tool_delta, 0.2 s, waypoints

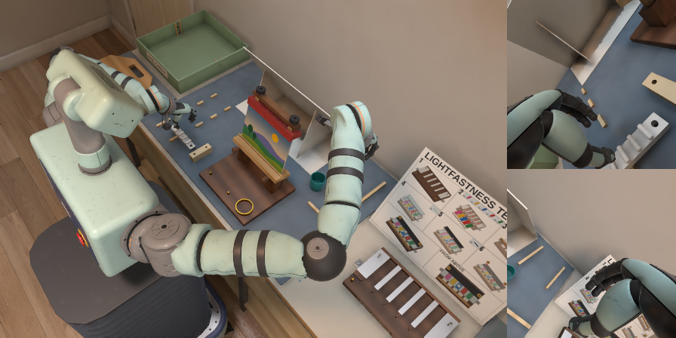R 267 835 636, -7 99 -10, 82 11 56, 40, tips 12 13 105, 18 66 105, 4 66 105. L -231 1106 993, -7 99 9, -79 0 -61, 42, tips 13 -12 105, 18 -66 105, 3 -66 105. Base. Camera 1192, 1 81 58, 100 -1 0

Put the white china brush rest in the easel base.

R501501500500500501501t500500500i500500500m500501500 L501517512500498494501t499500499i500500500 B500500500
